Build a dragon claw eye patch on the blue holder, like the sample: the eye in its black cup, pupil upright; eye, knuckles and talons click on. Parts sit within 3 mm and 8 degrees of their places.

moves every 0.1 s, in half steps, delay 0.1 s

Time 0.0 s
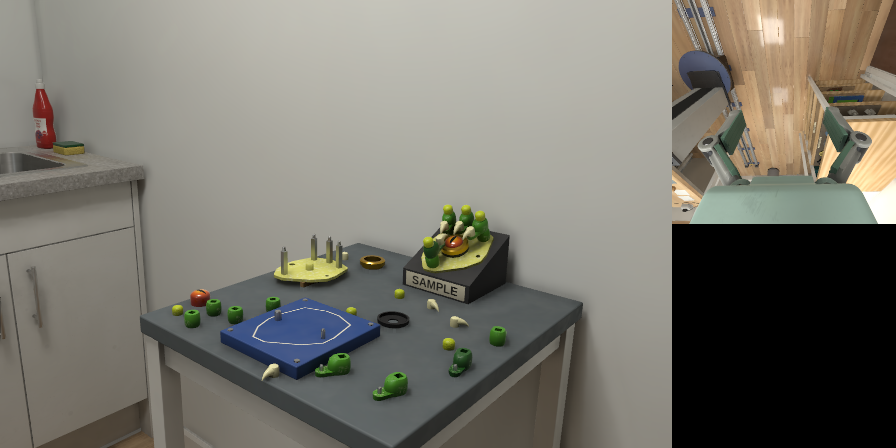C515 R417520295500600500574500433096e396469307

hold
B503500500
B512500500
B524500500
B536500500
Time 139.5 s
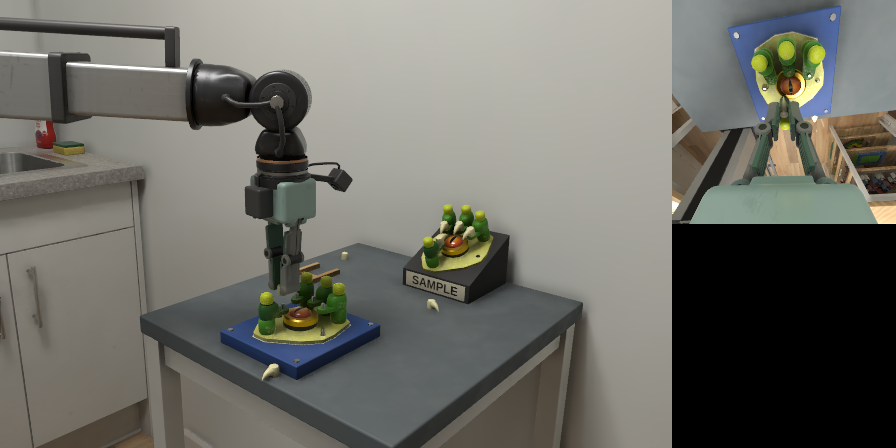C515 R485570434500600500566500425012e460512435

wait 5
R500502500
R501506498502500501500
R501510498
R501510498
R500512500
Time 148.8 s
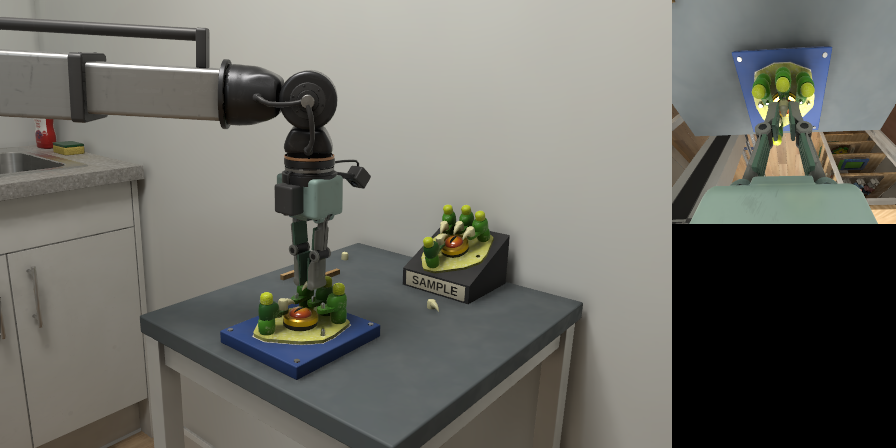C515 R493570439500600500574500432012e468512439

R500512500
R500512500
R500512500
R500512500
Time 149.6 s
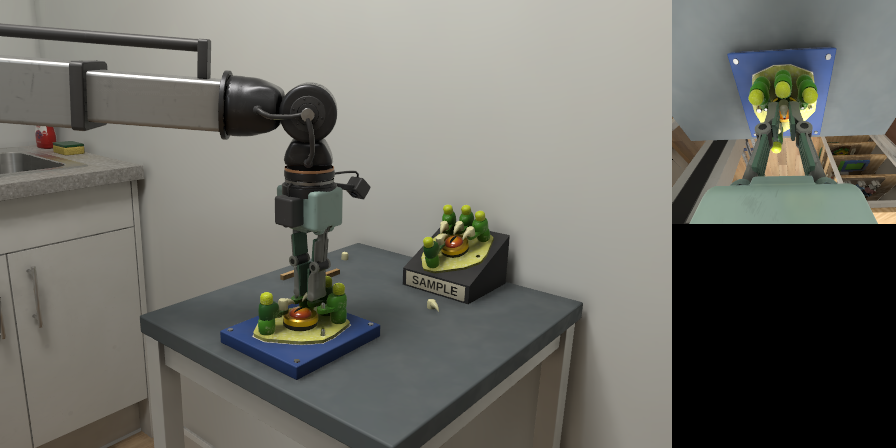C515 R493574439500600500574500432012e468515439

hold
R500506500
R500512500
R500514500
R500516500
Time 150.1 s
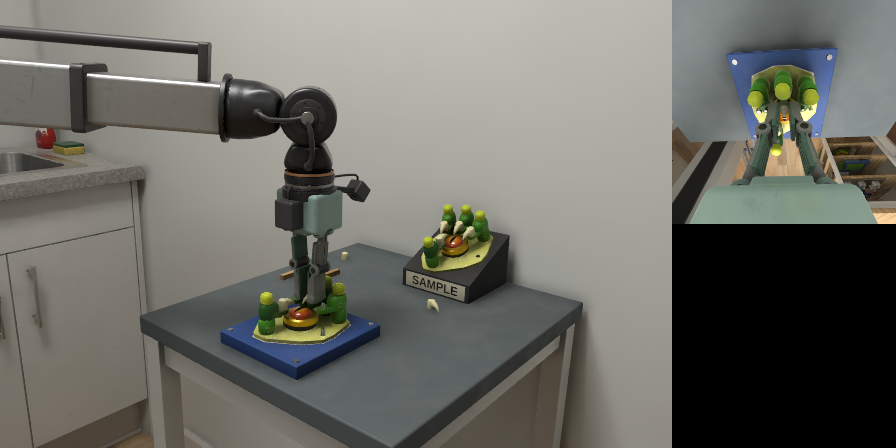C515 R493575439501600500574500432012e468516439

R500520500
R500524500
R500528500
R500530500
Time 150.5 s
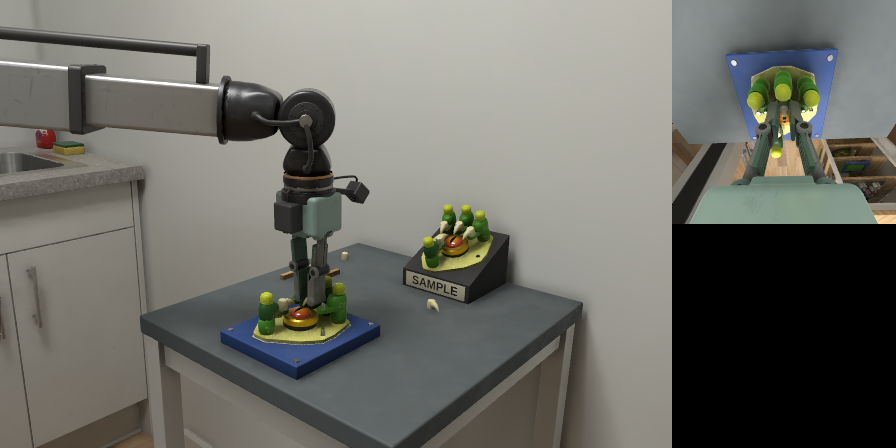C515 R493575439501600500574499432012e468517439

R500532500
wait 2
R500514500
R500500500
R500498500
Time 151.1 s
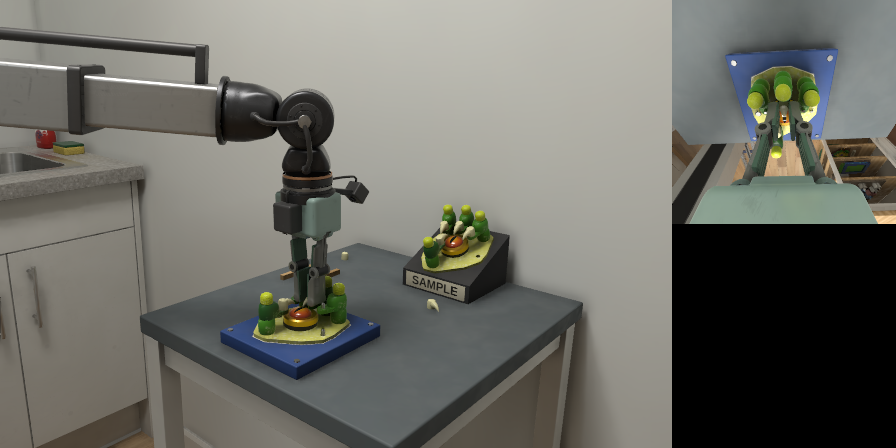C515 R493575439501600500574499432012e468517439

R500498500499500502510
R500498500500500500505
hold
R500500500
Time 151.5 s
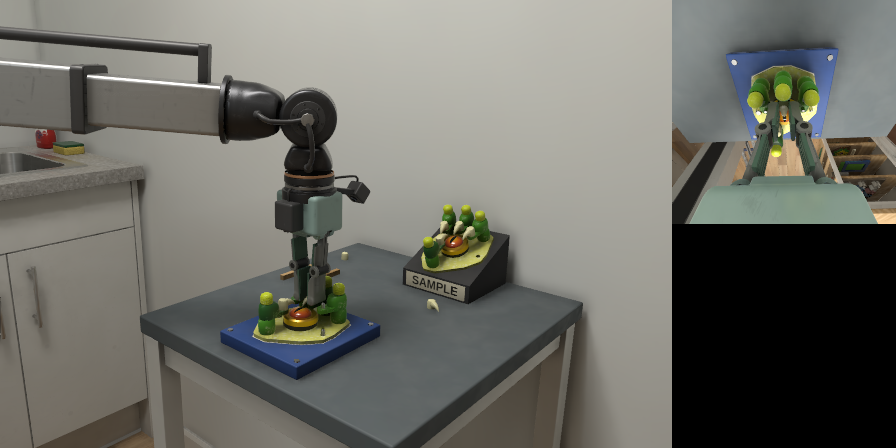C515 R493575439500600500574500432016e468516439

R500496500
R500474500
R506448502502496501500
R530436516502478501500
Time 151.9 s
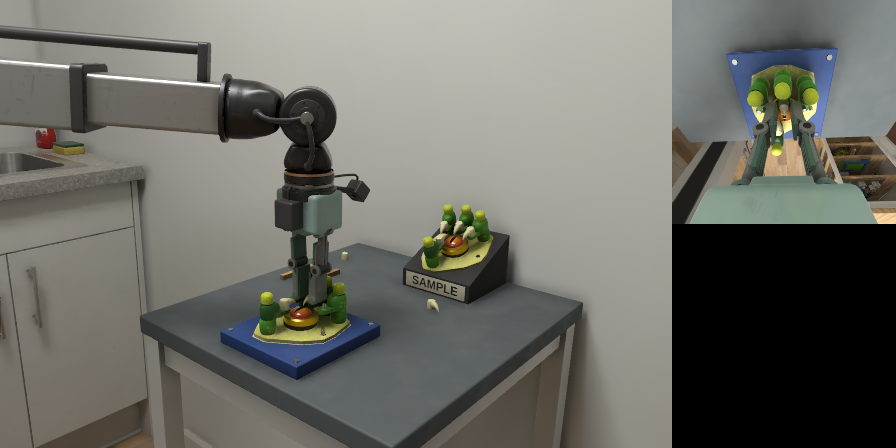C515 R493572439500600500574500432017e468513439

R562442533500456500503
R591472548500436500500
R605504556500426500504
R608528559500422500500
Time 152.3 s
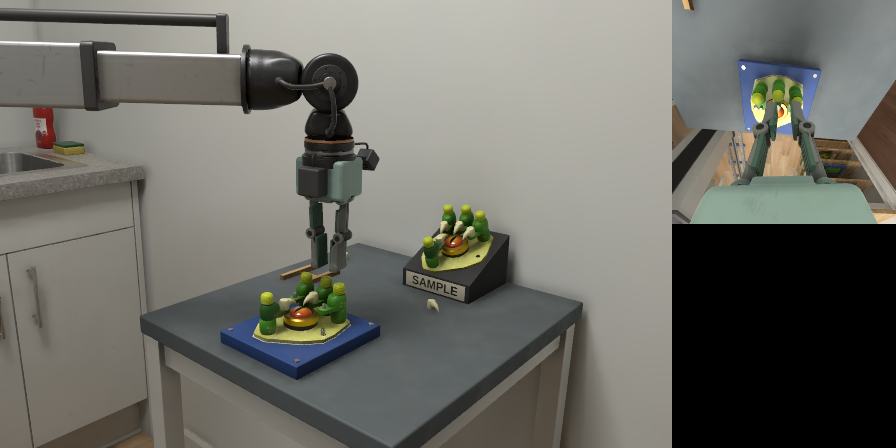C515 R504564444500600500589500454020e481507445

R610538560500420500500
R610540560500420500500
R608542559500420500503
R599546554500426500500
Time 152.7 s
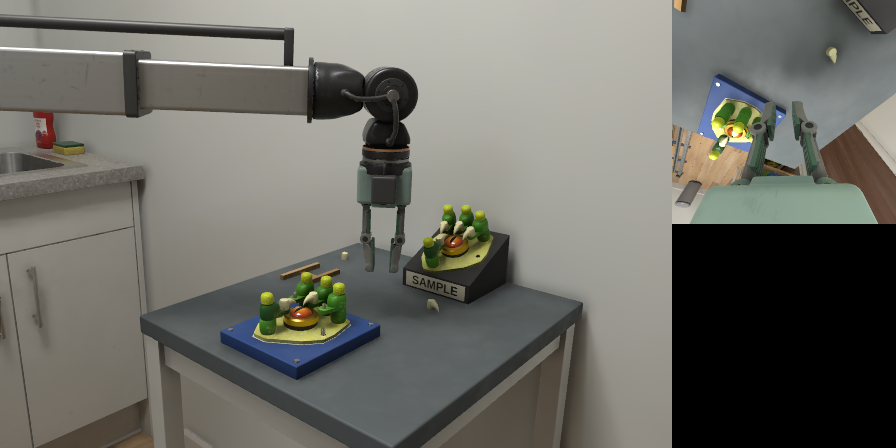C515 R523570455500600500600500500023e500513454

R587548547501436498500
R563548535501454498500
R541544522501470498500
R520530510500484500500
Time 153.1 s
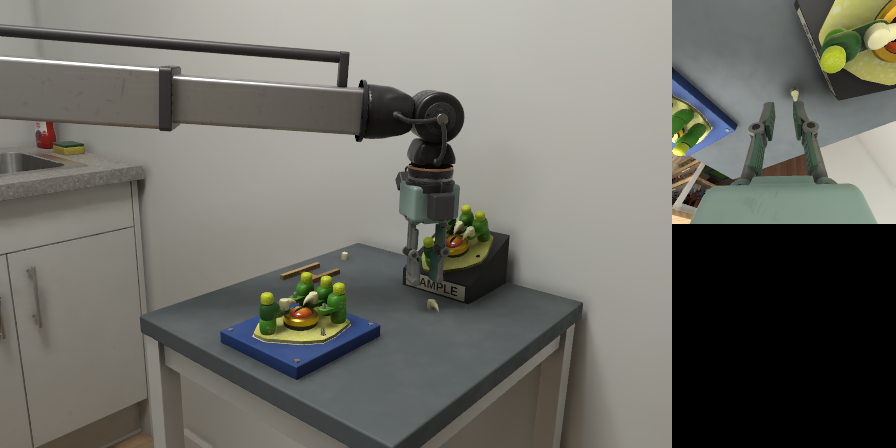C515 R537579462500600500594500535024e513521460

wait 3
R500500500
hold
hold
R502512501500502500500
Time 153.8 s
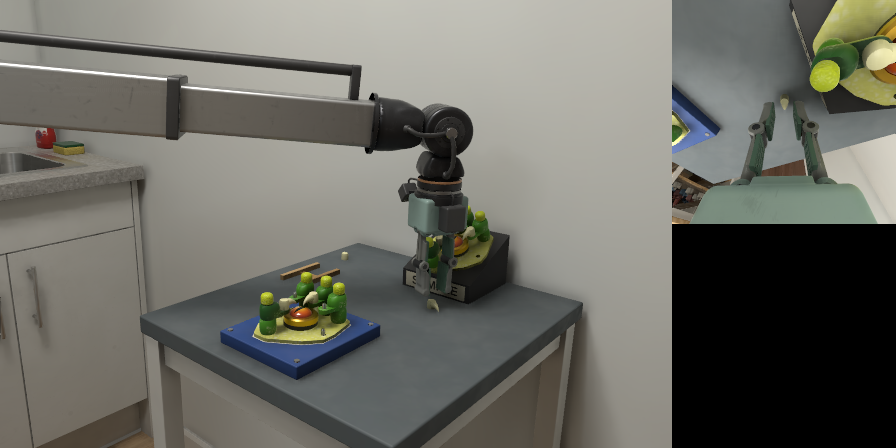C515 R538581463500600500592500540024e514522461

R502524501500504500500
R500532500
R500530500
R500520500
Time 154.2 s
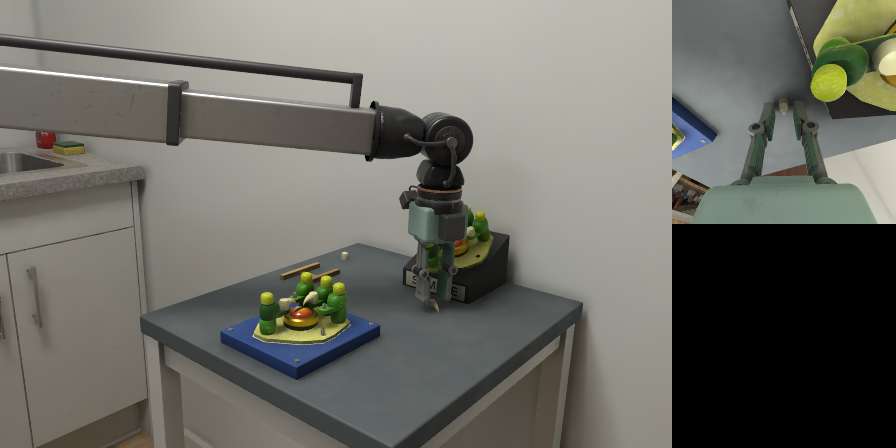C515 R539586463500600500592500538024e514526461

R500510500
hold
R500500500500500500476
hold
hold
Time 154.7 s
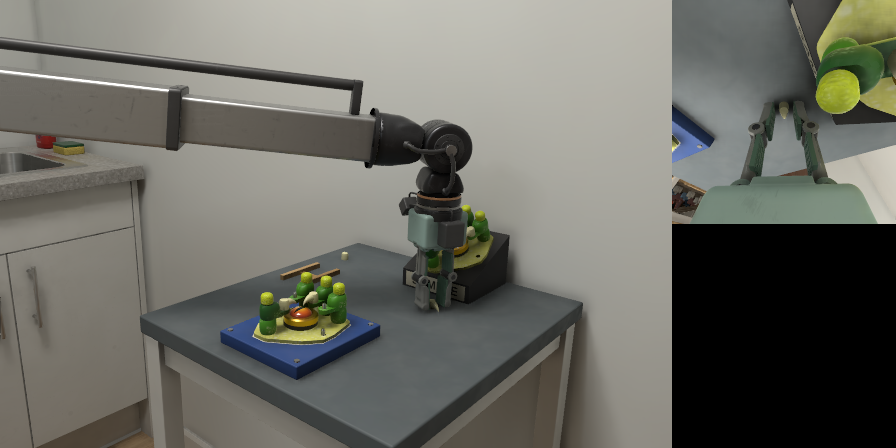C515 R539587463500600500592500538024e514527461

hold
hold
hold
hold
